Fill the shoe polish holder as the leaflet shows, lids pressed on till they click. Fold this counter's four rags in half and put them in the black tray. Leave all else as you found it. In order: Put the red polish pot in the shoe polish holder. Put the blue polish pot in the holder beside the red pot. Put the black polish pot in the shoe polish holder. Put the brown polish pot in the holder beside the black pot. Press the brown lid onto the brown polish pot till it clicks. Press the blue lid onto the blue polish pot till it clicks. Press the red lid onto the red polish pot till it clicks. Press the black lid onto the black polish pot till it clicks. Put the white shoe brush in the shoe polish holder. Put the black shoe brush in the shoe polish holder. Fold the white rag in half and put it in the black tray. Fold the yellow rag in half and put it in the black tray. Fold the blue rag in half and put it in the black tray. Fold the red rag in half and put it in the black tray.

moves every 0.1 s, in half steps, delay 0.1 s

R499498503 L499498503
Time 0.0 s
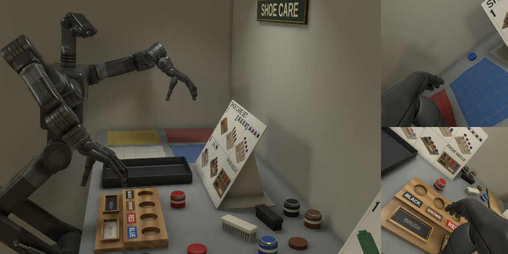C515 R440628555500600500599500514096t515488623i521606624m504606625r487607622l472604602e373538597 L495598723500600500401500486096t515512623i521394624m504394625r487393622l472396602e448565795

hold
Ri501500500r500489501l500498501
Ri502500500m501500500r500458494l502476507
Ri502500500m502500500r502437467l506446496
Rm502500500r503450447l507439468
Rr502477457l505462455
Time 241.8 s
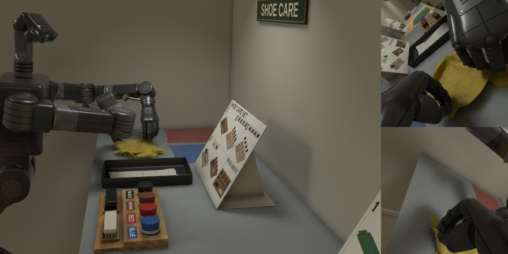C515 R421643721501600503521497598000t514540623i521553625m504555625r487549622l472552609e443600621 L455643730500600498486502599002t515460624i521445625m504443626r488449622l472447609e379601765

R506448499e508448503 L507452496
R509444500t501497501i500502500m500501500r500507500l500505500e506444503 L507450496
R509446500e505446502 L508450498
R509446500t500498501l500505500e503444501 L508452498
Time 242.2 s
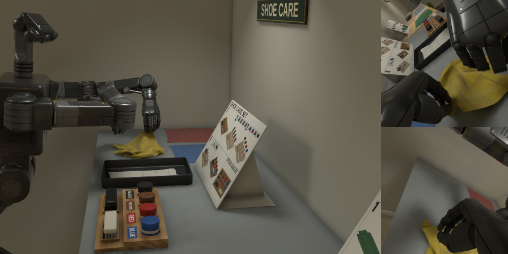C515 R423634721501600503521497598001t515539624i521554625m504556625r487553622l473554609e445592621 L457635730500600498486502599002t515460624i521445625m504443626r488449622l472447609e382598765

R509446500l500503500e502444499 L508452498
R509446500e498446501 L510450497
R512446501e496444502 L510452497
R513446503e496446500 L511452499
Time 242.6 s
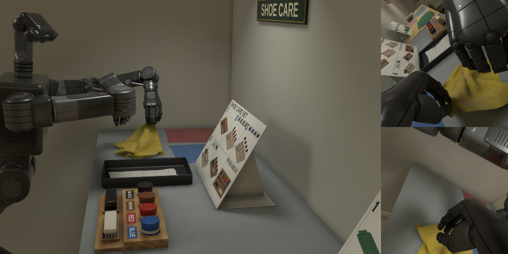C515 R425624722501600503521497598003t515538625i521555625m504556625r487556622l472558609e445581621 L459626730500600498486502599002t515460624i521445625m504443626r488449622l472447609e384594764

R513446503e496454500 L511454499
R513448503e492450502 L512452498
R513446503e491454500 L512452498
R513446503e488454504 L513450500
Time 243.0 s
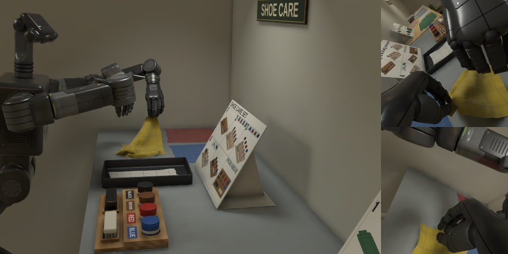C515 R428614723501600503521497598003t515538625i521555625m504556625r487556622l472558609e444571621 L461617730500600498486502599002t515460624i521445625m504443626r488449622l472447609e388591763

R511448503e488456502 L511452499
R513448503e488458502 L512452498
R513446503e490468503 L512452498
R513448503 L512454498
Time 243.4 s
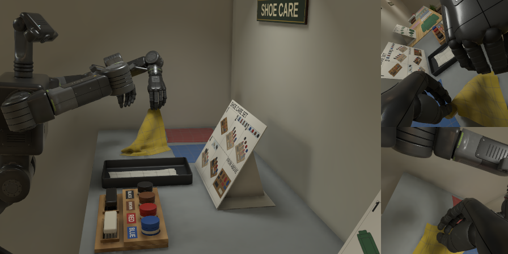C515 R430604724501600503521497598003t515538625i521555625m504556625r487556622l472558609e442562621 L464608731501600498486502599002t515460624i521445625m504443626r488449622l472447609e392586761

R513448503e484466508 L511454499
R510456502e484464504 L511460499
R507466501e488474502 L506470499
R502480499e494492505 L503482496
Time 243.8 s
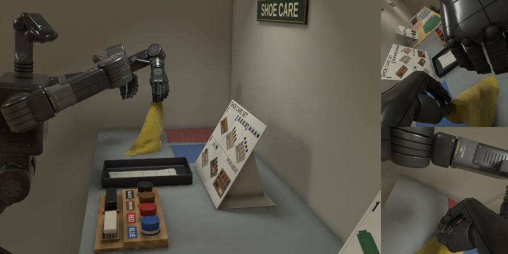C515 R433595724501600503521497598003t515538625i521555625m504556625r487556622l472558609e440556621 L467600731500600498486502599002t515460624i521445625m504443626r488449622l472447609e396582758

Re497498504
hold
hold
hold
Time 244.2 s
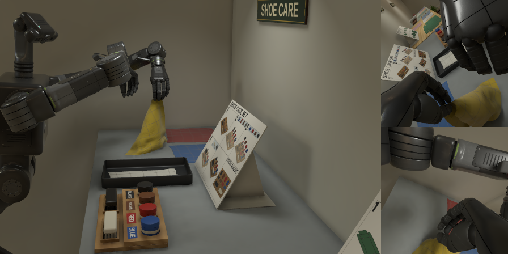C515 R433593725501600503521497598003t515538625i521555625m504556625r487556622l472558609e439554622 L467599731500600498486502599002t515460624i521445625m504443626r488449622l472447609e397581757

hold
hold
hold
hold
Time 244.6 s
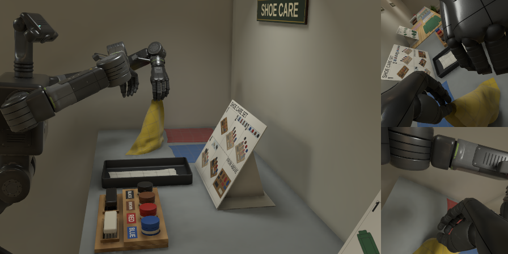C515 R433594725501600503521497598003t515538625i521555625m504556625r487556622l472558609e439554621 L467599731500600498486502599002t515460624i521445625m504443626r488449622l472447609e397581757

hold
hold
hold
hold
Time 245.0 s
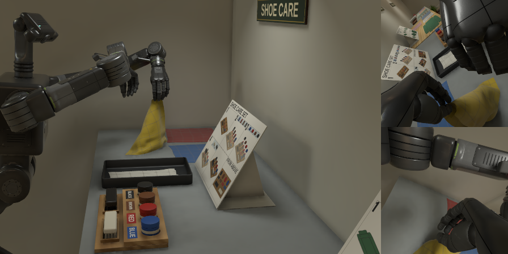C515 R433594725501600503521497598003t515538625i521555625m504556625r487556622l472558609e439554621 L467599731500600498486502599002t515460624i521445625m504443626r488449622l472447609e397581757

hold
hold
hold
hold
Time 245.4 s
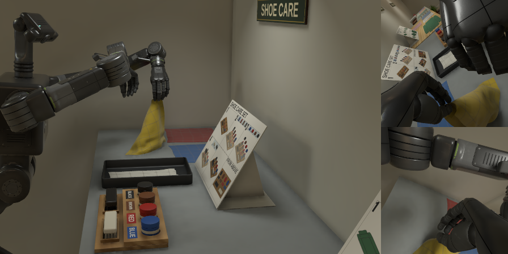C515 R433594725501600503521497598003t515538625i521555625m504556625r487556622l472558609e439554621 L467599731500600498486502599002t515460624i521445625m504443626r488449622l472447609e397581757

hold
hold
hold
hold
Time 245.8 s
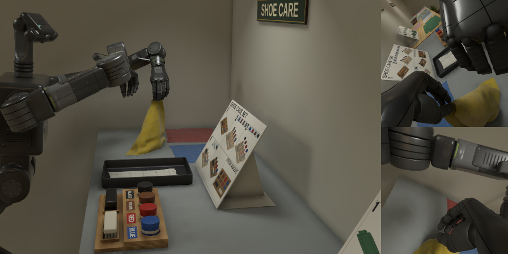C515 R433594725501600503521497598003t515538625i521555625m504556625r487556622l472558609e439554621 L467599731500600498486502599002t515460624i521445625m504443626r488449622l472447609e397581757

hold
hold
hold
hold
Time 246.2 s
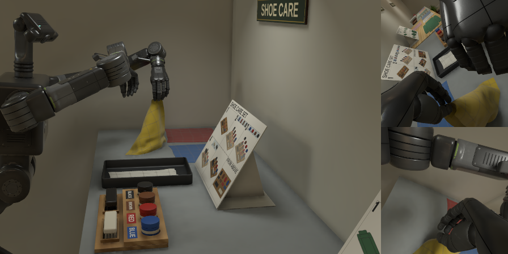C515 R433594725501600503521497598003t515538625i521555625m504556625r487556622l472558609e439554621 L467599731500600498486502599002t515460624i521445625m504443626r488449622l472447609e397581757

hold
hold
hold
hold
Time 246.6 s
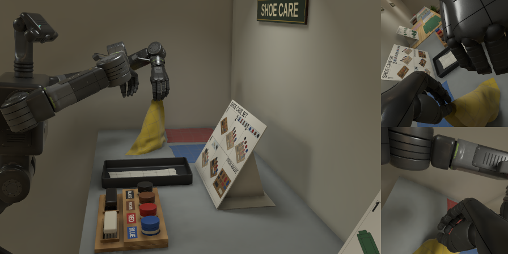C515 R433594725501600503521497598003t515538625i521555625m504556625r487556622l472558609e439554621 L467599731500600498486502599002t515460624i521445625m504443626r488449622l472447609e397581757

hold
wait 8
L497498499
R494498497 L493498499 B502500499
R485498497 L484498499 B504501497
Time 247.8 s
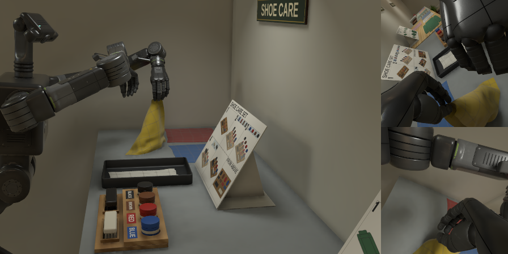C515 R433594725501600503521497598003t515538625i521555625m504556625r487556622l472558609e439554621 L467599731500600498486502599002t515460624i521445625m504443626r488449622l472447609e397581757

R479498498500498500500 L478498500500498500500 B507502494
R472498499501496502500 L471498501500496500500 B509503491
R463498499501494502500 L463496503500494500500 B512503490
R458498497 L458498501 B513504489
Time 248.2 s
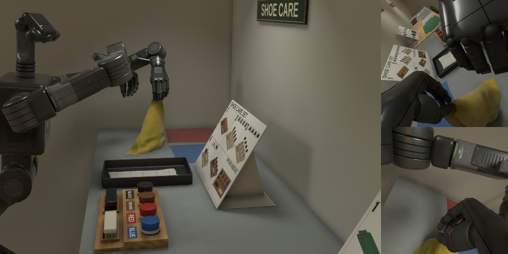C515 R433593725501600503521497598003t515538625i521555625m504556625r487556622l472558609e441554622 L467599731501600498486502599002t515460624i521445625m504443626r488449622l472447609e398582760

R454498494500494500500 L454498501500496500500 B514504488
R453496495 L451496501500496500500 B515504487
R453498495500494500500e489484506 L452496502500494500500 B515504487
R457498495502494499500e490486507 L456498502501494502500e456500523 B514504488
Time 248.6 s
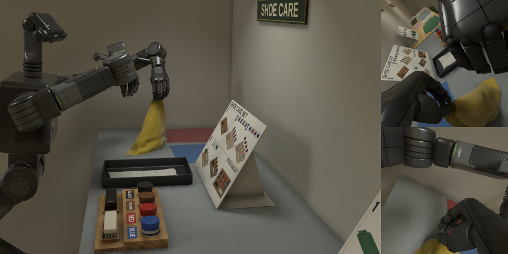C515 R434593725500600503521497598003t515538625i521555625m504556625r487556622l472558609e445553622 L467599731501600498487502599002t515460624i521445625m504443626r488449622l472447609e399584767

R460498496 L458496501 B513504489
R462496497500496500500 L462496501500496500500 B511503491
R469498496 L469498500 B509502492
R478498496 L477498499498498501500 B506501494
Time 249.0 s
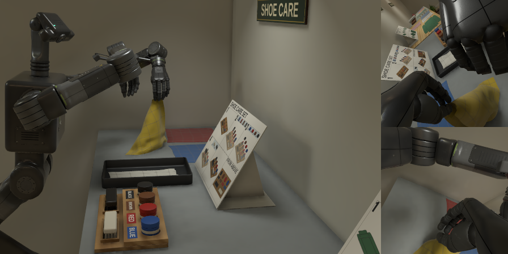C515 R434593725501600503521496598003t515538625i521555625m504556625r487556622l472558609e448551622 L467599731500600499487501599002t515460624i521445625m504443626r488449622l472447609e401584772

R487496496500498500500 L485496497 B504501497
R494496497 L492496497500498500500
hold
hold
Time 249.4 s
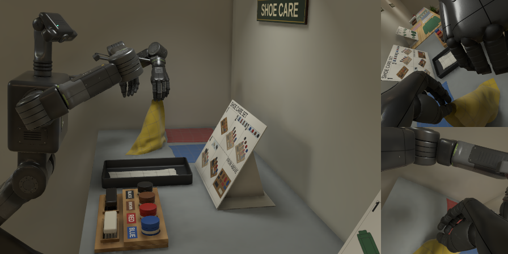C515 R434593724500600503521497598003t515538625i521555625m504556625r487556622l472558609e449550622 L467599731500600498487502599002t515460624i521445625m504443626r488449622l472447609e401584774

hold
hold
hold
hold
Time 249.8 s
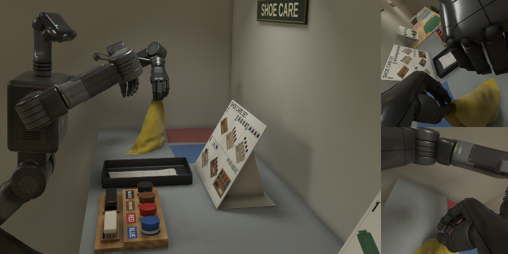C515 R433593725500600503521497598003t515538625i521555625m504556625r487556622l472558609e449550623 L467599731500600498486502599002t515460624i521445625m504443626r488449622l472447609e401584774

hold
hold
hold
hold
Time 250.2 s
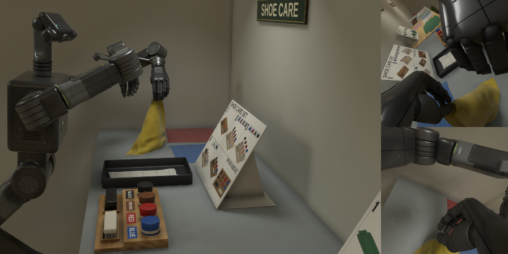C515 R434593725500600503521497598003t515538625i521555625m504556625r487556622l472558609e449550623 L467599731500600498486502599002t515460624i521445625m504443626r488449622l472447609e401584774

hold
hold
hold
hold
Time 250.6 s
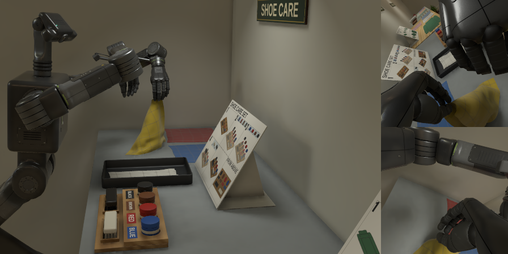C515 R434593725500600503521497598003t515538625i521555625m504556625r487556622l472558609e449550623 L467599731500600498486502599002t515460624i521445625m504443626r488449622l472447609e401584774

hold
hold
R497502495t500496500i500504501m500503501r500504500l500503500 L503500496
R496510493500502500500t500491500i500509501m500509501r500509500l500507500e496490497 L509504495
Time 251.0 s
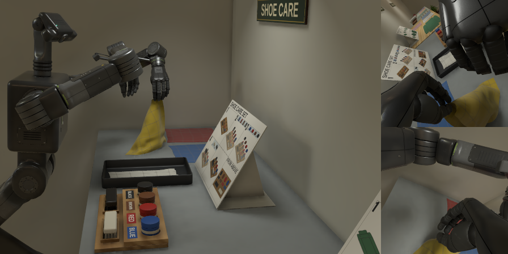C515 R434593725500600503521497598003t515538625i521555625m504556625r487556622l472558609e449550623 L467599731500600498486502599002t515460624i521445625m504443626r488449622l472447609e401584774

R498522488500504500500t500486500i500514500m500513500r500514500l500513500 L519512493
R499530485500506500500t500483500i500517500m500513500r500517500l501513500 L527518491
R499536480500506500500t500486500i500514500m500513500r500513500l500512500 L532524488
R497538481500508500500l500509500 L537524488
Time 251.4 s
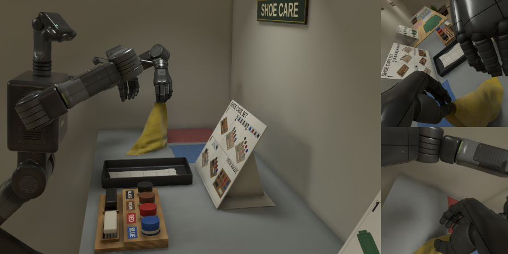C515 R433598723500600503524497597034t515522625i521572626m504571625r487573622l473572609e449549621 L471602730500600498486502599002t515460624i521445625m504443626r488449622l472447609e404585773

R497538481502508499500 L537526488
R499538480502508499500 L536526491
R500538482500508500500 L535526489
R501538484500506500500 L535524489
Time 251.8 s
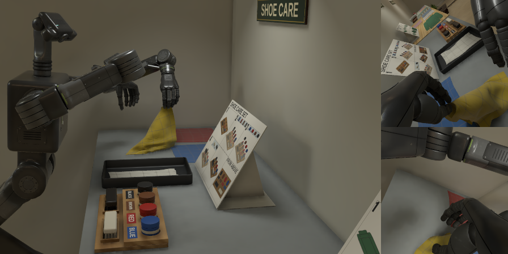C515 R434606719501600504529496596046t515516625i521578626m504577626r487578622l472579610e451551619 L479608728500600498486502599002t515460624i521445625m504443626r488449622l472447609e409587770

R503538487500506500500e513532500 L533526490
R504540491500506500500e517546502 L531530491
R506540495500508500500e516548505 L528532490
R508538498500508500500e512550510 L527534491
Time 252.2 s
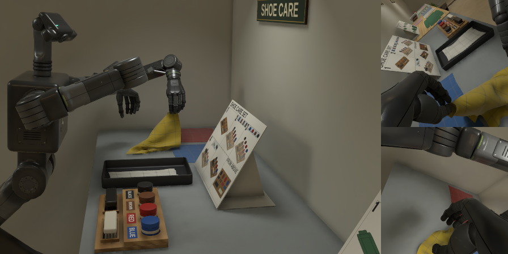C515 R435615717501600503534497594046t515516625i521578626m504577626r487578622l472579610e454558619 L486614726500600498486502599002t515460624i521445625m504443626r488449622l472447609e415590766

R512536501499506498500e513554507 L523534493
R511538503499506498500e509548509 L520538492
R513538504502506499500e508550507 L520536492
R513540504502506499500e506554508 L520538492
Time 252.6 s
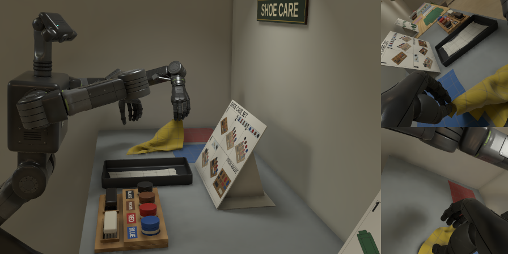C515 R437622718501600503537497593046t515516625i521578626m504577626r487578622l472579610e456566620 L490621725500600498486502599002t515460624i521445625m504443626r488449622l472447609e417591764

R513538504500506500500e506564508 L522538491
R512538505500506500500e503562510 L520538492
R511538503500506500500e500550509 L520538490
R513534503500506500500e498534505 L519532493
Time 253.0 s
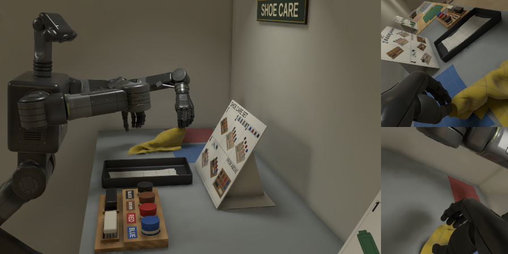C515 R440630719501600503541497591046t515516625i521578626m504577626r487578622l472579610e457577621 L495629724500600498486502599002t515460624i521445625m504443626r488449622l472447609e420595761

R510526502500506500500e498526505 L514526493
R505518502e498526505 L509516495
Re499518503 L503506496
R499500498
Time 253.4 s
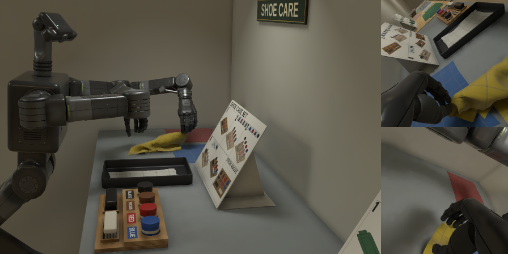C515 R442635720501600503544497590046t515516625i521578626m504577626r487578622l472579610e457583621 L498634723500600498486502599002t515460624i521445625m504443626r488449622l472447609e423596758

hold
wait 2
R501498497 L501500493
R502500499 L501500488
R504500500 L505504479
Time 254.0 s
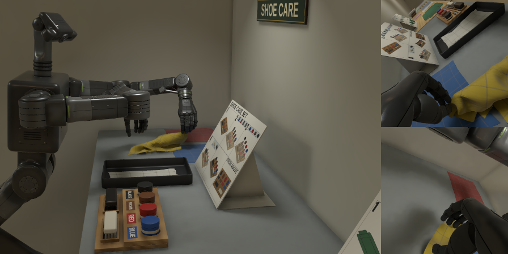C515 R442635720501600503544497590046t515516625i521578626m504577626r487578622l472579610e457584621 L498634723500600498486502599002t515460624i521445625m504443626r488449622l472447609e423596758

R507502501500502500500 L507504474
R509502500 L509508470
R509504500 L509508469
R509504500502502499500 L510508468
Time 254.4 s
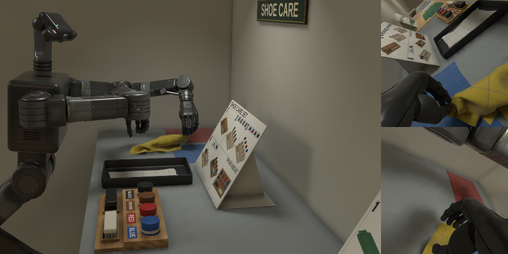C515 R443636721501600503545497589046t515516625i521578626m504577626r487578622l472579610e457585621 L499636719500600498486502599002t515460624i521445625m504443626r488449622l472447609e424597756

R511504499 L510508468
R511504499500502500500 L510508468
R512502501499502498500 L509508469
R508502503 L508506467e513498486
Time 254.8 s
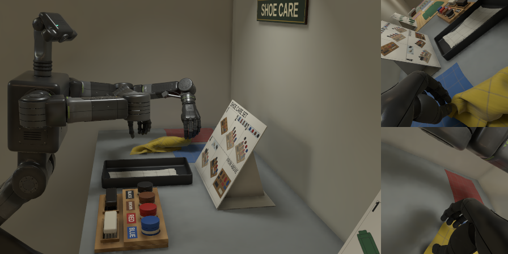C515 R446637721501600503546496589046t515516625i521578626m504577626r487578622l472579610e457585621 L501638713500600498486502599002t515460624i521445625m504443626r488449622l472447609e427599753

R507502501500502500500e498516501 L509506469
R506502499e498526501 L506504477
Re498526501 L505502484
hold
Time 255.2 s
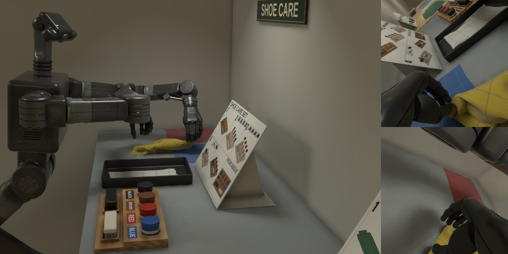C515 R448638722501600503547497588046t515516625i521578626m504577626r487578622l472579610e457588621 L503639708500600498486502599002t515460624i521445625m504443626r488449622l472447609e429598750

L500498496
hold
R499498498
R499498498
hold
R501500497
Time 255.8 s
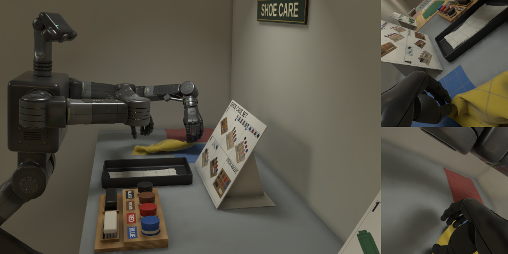C515 R448638722501600503547497588046t515516625i521578626m504577626r487578622l472579610e457590621 L504640707500600498486502599002t515460624i521445625m504443626r488449622l472447609e430599750

R503502496502502499500
R510506493
R517510489500502500500
R522514486500502500500
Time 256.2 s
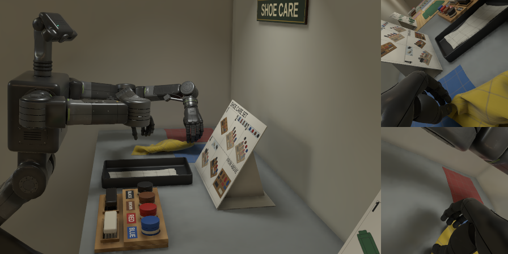C515 R450640721502600503548496588046t515516625i521578626m504577626r487578622l472579610e457591620 L504640707500600498486502599002t515460624i521445625m504443626r488449622l472447609e430599750

R524514485500504500500
R522516486
R522516486500504500500
R520520487500506500500
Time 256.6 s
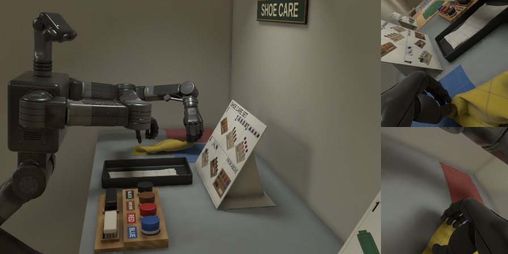C515 R454643719502600503549496587046t515516625i521578626m504577626r487578622l472579610e458592618 L504640707500600498486502599002t515460624i521445625m504443626r488449622l472447609e430599750

R519522488502508499500
R515526490502510499500
R513526491500510500500
R510520493500510500500e495528503
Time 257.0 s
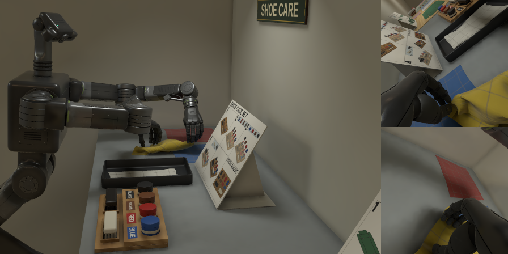C515 R458648717502600504554496584046t515516625i521578626m504577626r487578622l472579610e458595616 L504640707500600498486502599002t515460624i521445625m504443626r488449622l472447609e430599750

R506514495e494532501
R503508496500504500500e494526501
R501508497
R499508498
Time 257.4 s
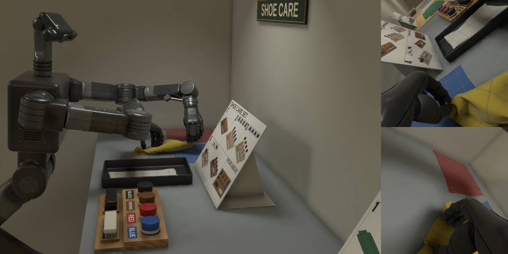C515 R459651716502600503557496582046t515516625i521578626m504577626r487578622l472579610e457600616 L504640707500600498486502599002t515460624i521445625m504443626r488449622l472447609e430599750

R498506496
R499504498
hold
R499504498
Rt501501500
hold
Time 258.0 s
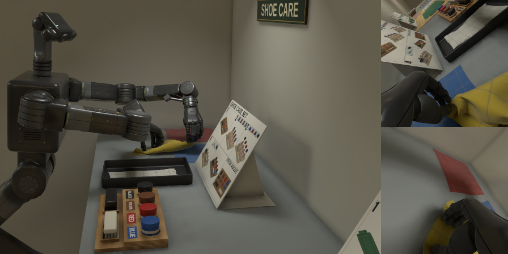C515 R459652716501600503557497582047t515516624i521578626m504577626r487578622l472579610e457601616 L504640707500600498486502599002t515460624i521445625m504443626r488449622l472447609e430599750

hold
Rt501502500i500499500m500499500r500499500l500501500
R498504496501500497500t501504500i500497500r500495500l500495500
Rt501510499i499494499m500497499r500494500l500494500
Rt501517497i499491498m500495499r500495500l500494500
Rr500496500l500497500
Rt502519496i500493499m500495499r500497500l500497500
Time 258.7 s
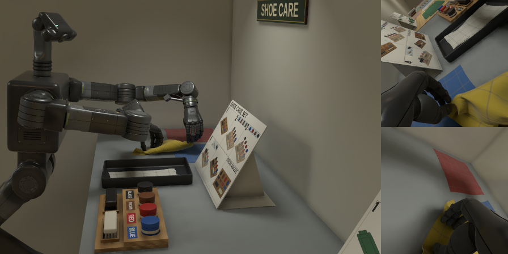C515 R459652716502600503557497582038t515520624i521571625m504574625r487572622l472574610e457601616 L504640707500600498486502599002t515460624i521445625m504443626r488449622l472447609e430599750

Rt501510499m500496500r500496500l500496500
Rt500488503i501506502m500502501r500504500l500503500
Rt499481503i500508501
Rt499479503m500504501
